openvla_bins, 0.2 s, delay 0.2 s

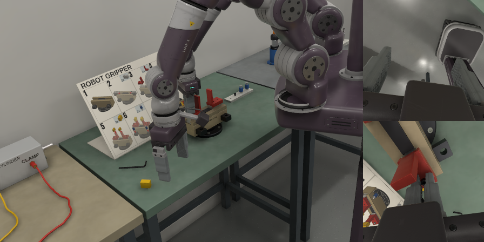R 31 -41 1431, 11 87 47, 36 41 -84, 8. L -19 108 981, 12 87 47, 42 -48 77, 94. Base. Camera 764, -12 -87 -47

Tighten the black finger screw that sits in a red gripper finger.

128 128 128 127 122 125 66 128 128 128 128 128 128 255 128 128 128
